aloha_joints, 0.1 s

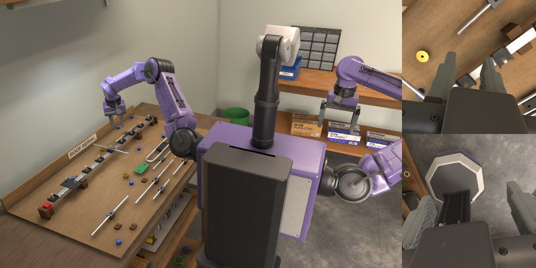R joints 151 51 60 117 -12 -115 95, 380 -189 300, 0 0 -100, 0 -100 0, 94. L joints 141 33 -62 75 48 -63 -24, 330 748 127, 13 11 -98, 65 -76 0, 34. Torso joints 644. Base. Camera -698 -145 859, 78 35 -52, 40 -92 -1
[2.467, 0.583, -1.088, 1.308, 0.844, -1.096, -0.424, 0.36, 2.631, 0.897, 1.056, 2.042, -0.203, -2.004, 1.661, 1.00, 0.644, 0.000, 0.000, 0.000]

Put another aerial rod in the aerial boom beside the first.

[2.449, 0.650, -1.020, 1.186, 0.839, -1.121, -0.579, 0.36, 2.630, 0.896, 1.055, 2.042, -0.204, -2.004, 1.661, 1.00, 0.644, 0.000, 0.000, 0.000]
